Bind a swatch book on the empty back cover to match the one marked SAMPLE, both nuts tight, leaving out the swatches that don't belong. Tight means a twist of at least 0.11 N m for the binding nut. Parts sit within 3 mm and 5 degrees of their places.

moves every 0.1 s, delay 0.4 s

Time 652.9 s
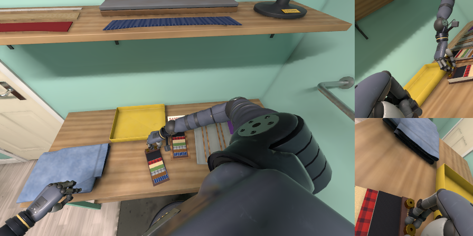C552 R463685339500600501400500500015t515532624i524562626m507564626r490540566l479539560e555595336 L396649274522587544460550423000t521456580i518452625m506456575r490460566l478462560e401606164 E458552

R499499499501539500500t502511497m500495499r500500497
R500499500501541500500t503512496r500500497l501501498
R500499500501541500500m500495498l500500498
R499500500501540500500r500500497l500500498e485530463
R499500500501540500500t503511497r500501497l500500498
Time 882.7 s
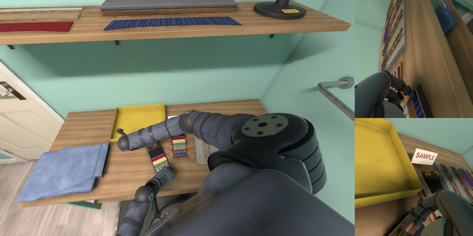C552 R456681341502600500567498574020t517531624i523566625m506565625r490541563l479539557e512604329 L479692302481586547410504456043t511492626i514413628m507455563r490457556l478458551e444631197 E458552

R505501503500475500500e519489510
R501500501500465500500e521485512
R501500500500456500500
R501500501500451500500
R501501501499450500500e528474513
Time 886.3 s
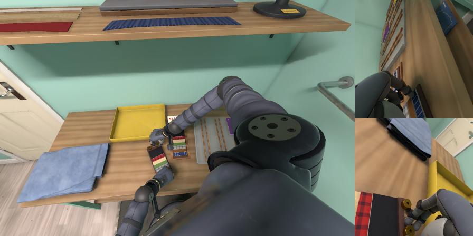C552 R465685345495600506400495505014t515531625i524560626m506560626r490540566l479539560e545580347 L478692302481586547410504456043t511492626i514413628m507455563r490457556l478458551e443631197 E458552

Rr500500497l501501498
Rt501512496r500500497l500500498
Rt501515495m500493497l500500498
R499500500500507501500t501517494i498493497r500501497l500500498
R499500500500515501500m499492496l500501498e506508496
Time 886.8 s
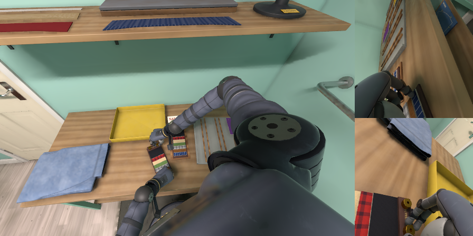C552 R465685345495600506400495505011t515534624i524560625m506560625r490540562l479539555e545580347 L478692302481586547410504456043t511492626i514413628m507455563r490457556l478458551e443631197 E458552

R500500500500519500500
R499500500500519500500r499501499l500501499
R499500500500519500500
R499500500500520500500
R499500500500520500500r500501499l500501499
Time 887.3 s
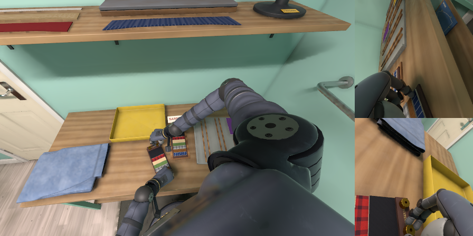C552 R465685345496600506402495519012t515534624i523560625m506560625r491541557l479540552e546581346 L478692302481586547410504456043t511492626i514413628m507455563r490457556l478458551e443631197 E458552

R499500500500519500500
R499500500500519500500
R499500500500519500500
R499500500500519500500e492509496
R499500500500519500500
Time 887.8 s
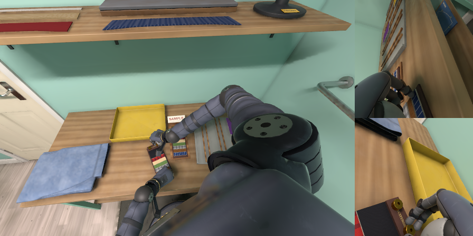C552 R465685344498600507415495553011t515534624i523561625m505560625r490542556l478541551e548587343 L478692302481586547410504456043t511492626i514413628m507455563r490457556l478458551e443631197 E458552

R499500500500519500500
R499500500500518500500
R500500500500511500500
hold
hold
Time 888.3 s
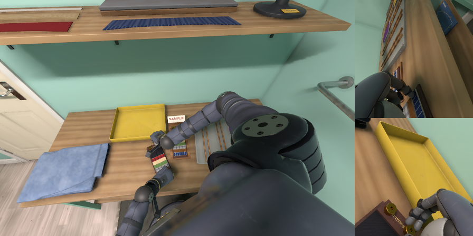C552 R465685344501600507439495579011t514534624i523561625m505560625r490542556l478542551e545592341 L478692301481586547410504456043t511492626i514413628m507455563r490457556l478458551e443631197 E458552

R500500500500508499500t503518494i499492498m500490496r500501500
R499500500500515499500t503519493i499491497
R499500500500519500500m500489495e487509495
R499500500500519500500
R499500500500519500500
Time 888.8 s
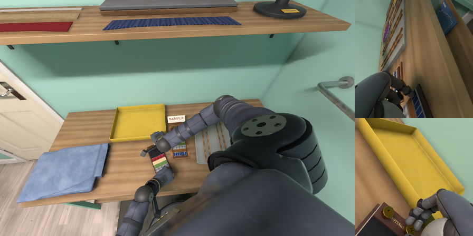C552 R465685344502600507451495587011t514534624i523561625m505561625r490542556l478542551e543595339 L478692301481586547410504456043t511492626i514413628m507455563r490457556l478458551e443631197 E458552

R500500500500517500500
R500500500500511500500
hold
hold
R499500500500508499500t504520492i498490497m500488494
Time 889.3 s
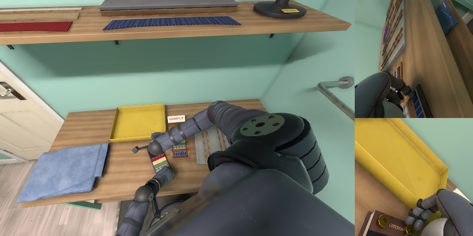C552 R465685344504600506483495598011t514535624i524561625m506561625r490543556l478542551e537600336 L478692301481586547410504456043t511492626i514413628m507455563r490457556l478458551e443631197 E458552

R499500500500515499500t504521492
R499500500500519500500e486507494
R499500500500518500500m499487494
R499500500500511500500
R500500500500504500500
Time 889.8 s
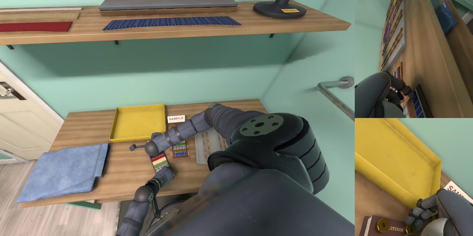C552 R465685344505600505497495600011t515535624i524561625m506561625r490543556l478542551e534602334 L478692301481586547410504456043t511492626i514413628m507455563r490457556l478458551e443631197 E458552

hold
hold
R499500500500508500500t504522491i498489496
R499500500500516500500
R499500500500519500500
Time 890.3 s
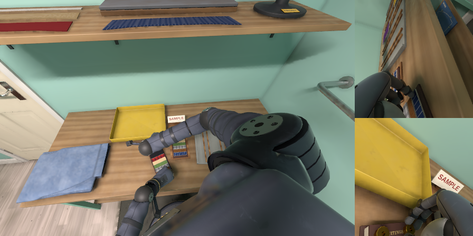C552 R465685344506600504517495598011t515535624i524561625m506561625r490543556l478542551e530605332 L478692301481586547410504456043t511492626i514413628m507455563r490457556l478458551e443631197 E458552

R499499501500517500500
R500499501500511500500
hold
hold
Ri497488496m500487494
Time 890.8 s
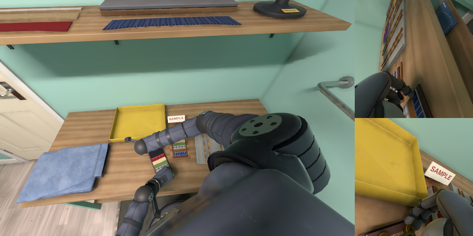C552 R464685344507600503537495593010t514536624i525561625m506561625r490543556l478542551e526607329 L478692301481586547410504456043t511492626i514413628m507455563r490457556l478458551e443631197 E458552

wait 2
R499499501t505519493i497490496m499489495
Rt505515495i497491497m499491496
Rt505517494m500490495
R500499501t505519493i497490497m500489495
Rt506522491i497488496m500488494
R499499501500504500500t506524490i497487495
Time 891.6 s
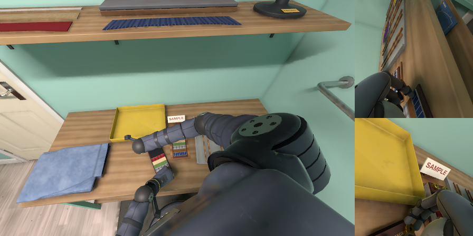C552 R464685344507600502543495590010t514535624i525561625m506560625r490543556l478542551e525608328 L478692302481586547410504456043t511492626i514413628m507455563r490457556l478458551e443631197 E458552

R499500501500511500500m500488494
R499500501500515500500e488501495
R499499501500517500500
R499499501500513500500
R499500501500507500500
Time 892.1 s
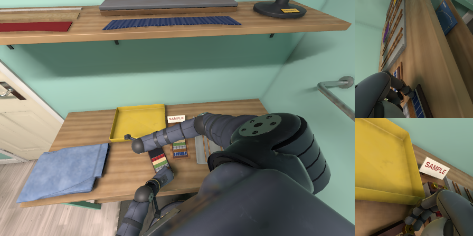C552 R464685344507600502546495588010t515535624i524561625m506559625r490543556l478542551e524608328 L478692302481586547410504456043t511492626i514413628m507455563r490457556l478458551e443631197 E458552

hold
hold
Rt504519493i498490497m499491496
R499499501t501507498i499497499m500497499
Rt500499500i500501500m500501500
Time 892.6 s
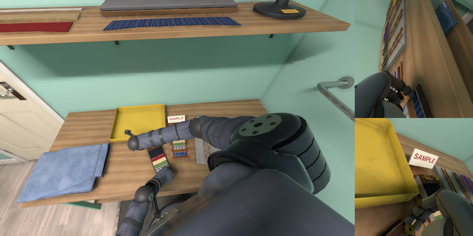C552 R464685344507600501564495577010t515535624i524561625m506559625r490543556l478542551e520610325 L478692302481586547410504456043t511492626i514413628m507455563r490457556l478458551e443631197 E458552

Rt501498500i500502500m501502500
Rt501497500i500503500m500503500
Rt501496500i500504500m500504500
Rt500493500i500505500m500507500r500499502l500499503
Rm500505500r500498506
Rt500497500i499502500r500499504l501498506
Rl500499503
Rr500500502
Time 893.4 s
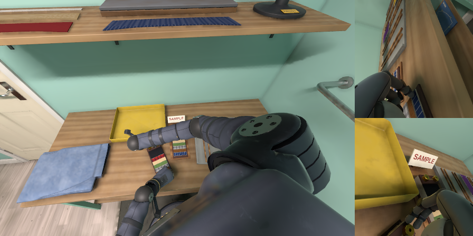C552 R464685344507600501564495577019t515531624i524564626m506564625r490543556l478542551e519610325 L478692302481586547410504456043t511492626i514413628m507455563r490457556l478458551e443631197 E458552

R500500500l500500502
R500498501500499500500
R501493502499494504500r500500502
R501489503499488507500l500500502
R502492502499482505500r500500502
R501498500499475502500
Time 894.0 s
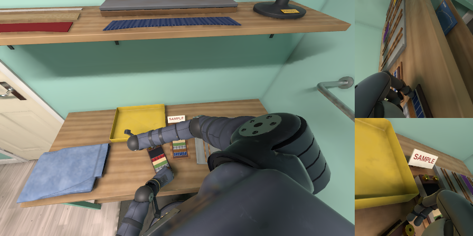C552 R464685344507600501564495577028t515525624i523568626m506569625r490541562l478540556e519610325 L478692302481586547410504456043t511492626i514413628m507455563r490457556l478458551e443631197 E458552

R500501500499464501500r500499501l501500501e525485516
R500500501500455500500r500499501
R501500502500450500500
R501500501500450500500e532475518
R501500501500459501500
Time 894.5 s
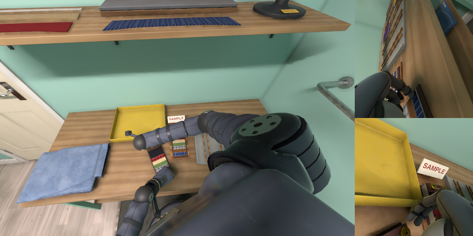C552 R464681345500600500541500591028t515525624i523568626m506569625r490541565l478539559e529607330 L478692302481586547410504456043t511492626i514413628m507455563r490457556l478458551e443631197 E458552

R500500500500470501500
R499503500503478499500
R500505500507484499500
R500504500505492500500
hold
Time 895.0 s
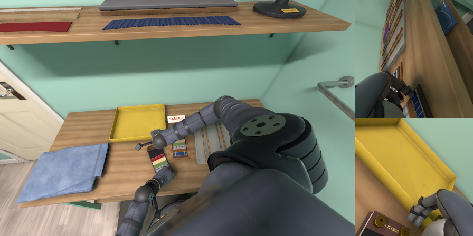C552 R464681345500600501461500592028t515525624i523568626m506569625r490540566l479539560e544595339 L478692302481586547410504456043t511492626i514413628m507455563r490457556l478458551e443631197 E458552

R500500501500500500500
hold
R499501500t500502500i500498500m500497500
R499504500t500504499i500497499m500498499l500500499
R500506499t500502500i500498500m500498500l500499500e496501500
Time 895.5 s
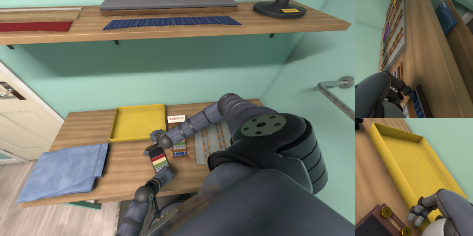C552 R465682345501600507439495579028t515525624i523568626m506569625r490540566l479539560e547594339 L478692302481586547410504456043t511492626i514413628m507455563r490457556l478458551e443631197 E458552

R500506499t500504499i500498499m500499499l500500499
R499505500t500500501i500500501m500500501l500500501
Rt500503500i500499500m500499500l500500499
Rt500498500i500501500m500501500l500500501
Rm500499500
Rt500504500i500496500m500496500
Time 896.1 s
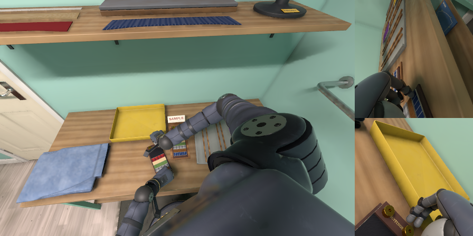C552 R465684344501600507439495579021t515529624i523565625m506566625r490540566l479539559e546594339 L478692302481586547410504456043t511492626i514413628m507455563r490457556l478458551e443631197 E458552

Rt500504500i500496500
Ri500496500m500495500
Rt500499500i500496500m500495500l500500499
Ri500496500m500501500
Ri500495500m500501500
Rt500505499i500499499m500497499
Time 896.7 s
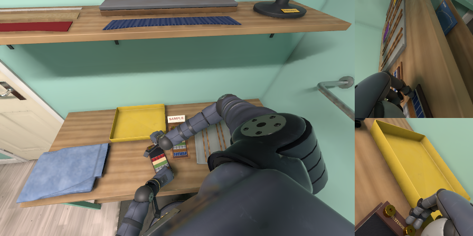C552 R464685344501600507439495579016t515531624i523562625m506562625r490540566l479539560e545594339 L478692302481586547410504456043t511492626i514413628m507455563r490457556l478458551e443631197 E458552

Rt501509498i499497498m500494498r500500497l501500497
Rt500506499i499499499m500496499
Ri499497499m500496499r500500497
Rt500506498m500496498r500500497l500500498
Rt500507498i499496499m500495498l500500498
Rr500500497l501501498
Rr500500497l501501498
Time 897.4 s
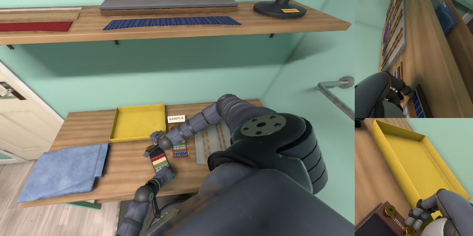C552 R464685344501600507439495579013t515532624i524560625m506561625r490540563l479539557e545594339 L478692302481586547410504456043t511492626i514413628m507455563r490457556l478458551e443631197 E458552

Rl500501498
R501501500
Rr499501498l500501498
hold
Rt500508498m499494498l500501499
Rt500509497i500495498r500502499
Rt501513496i499493498m499492497
R500502500500501500500t502520493i498490496m500489495
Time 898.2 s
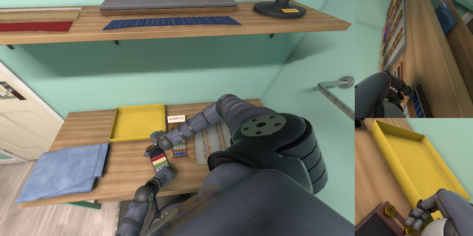C552 R465685344501600507439495579013t515532624i523560625m507561625r490541557l479541552e546594339 L478692302481586547410504456043t511492626i514413628m507455563r490457556l478458551e443631197 E458552

R500502500500502500500t501513496i499493498m500491496
R500501500500504500500t501516495i499492497m500490496
R500501500500507500500t501518494i499491497m500489495
R500501500500510499500t502520492i498490496m499488494
R500501500500513499500
R500501500500515500500m499487494
R500501501500515500500i497491497
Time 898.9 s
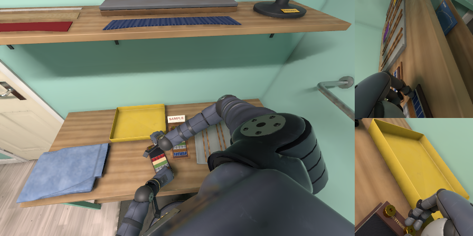C552 R465685344501600507442495581011t515534624i524559625m506561625r490542556l478542551e545595339 L478692302481586547410504456043t511492626i514413628m507455563r490457556l478458551e443631197 E458552

R500501501500510500500
hold
hold
R501501500500508500500e493502499
R500501500500516500500
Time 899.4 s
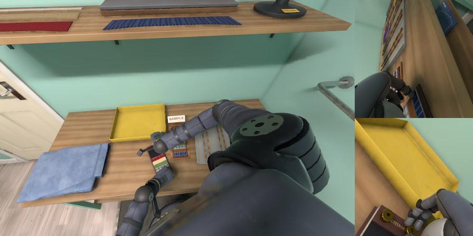C552 R465685344503600507462495592010t514535623i524558625m505561625r490542556l478542551e542599336 L478692302481586547410504456043t511492626i514413628m507455563r490457556l478458551e443631197 E458552

R500501500500519500500
R500501500500518499500t506519493
R501501500499511499500
R501501500
R501501500500501500500
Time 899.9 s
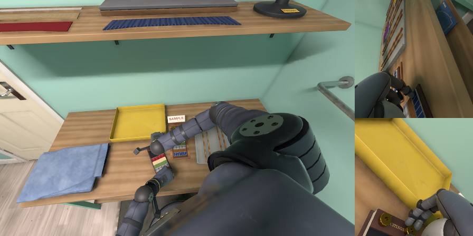C552 R464685344503600507476494597011t513534623i523559625m506561625r490542556l478542551e539601335 L478692302481586547410504456043t511492626i514413628m507455563r490457556l478458551e443631197 E458552

hold
hold
R500501500500508500500
R500501500500514500500
R500501500500511500500
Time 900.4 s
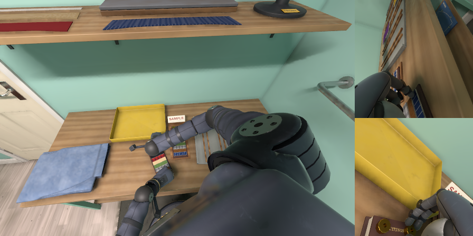C552 R464685344505600506492495600011t513534623i523559625m506561625r490542556l478542551e536604333 L478692301481586547410504456043t511492626i514413628m507455563r490457556l478458551e443631197 E458552

hold
hold
R501501500499508500500
R500501500499514500500t507520493i498490496m500486493e489504495
R500501499500511500500
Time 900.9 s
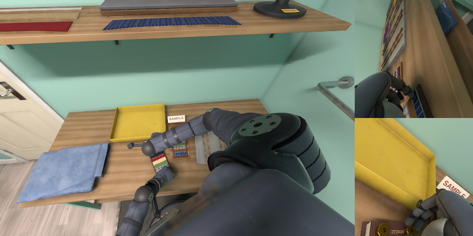C552 R464685344505600505506494600011t513534623i523559625m506561625r490542556l478542551e533606331 L478692302481586547410504456043t511492626i514413628m507455563r490457556l478458551e443631197 E458552

R500501499500505500500
hold
hold
R499501500500507500500i497487495
R499501500500514500500
